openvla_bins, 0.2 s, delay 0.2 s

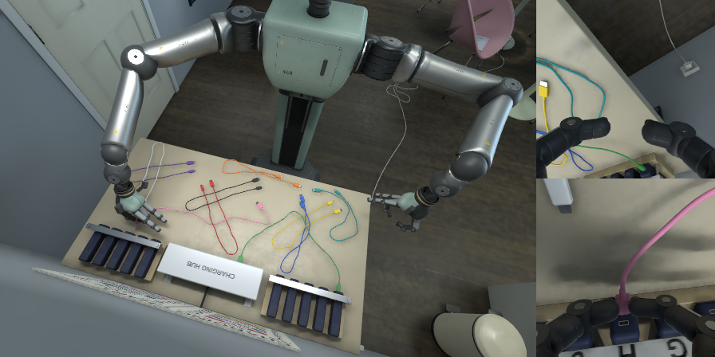R -496 162 933, -6 78 63, 97 19 -14, 7, tips 0 -14 129, 23 99 132, 0 10 131, -23 103 128. L 447 151 880, -24 58 78, 58 73 -36, 25, tips 0 23 129, 23 -103 129, 0 -20 131, -23 -103 129. Base. Camera 966, 5 -46 -89

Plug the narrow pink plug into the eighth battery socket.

126 133 125 128 128 128 0 128 128 128 128 128 128 128 128 128 128 128 128 128 128 128 128 128 128 51 128 128 128 128 128 128 128 128 128 128 128 128 128 128 128
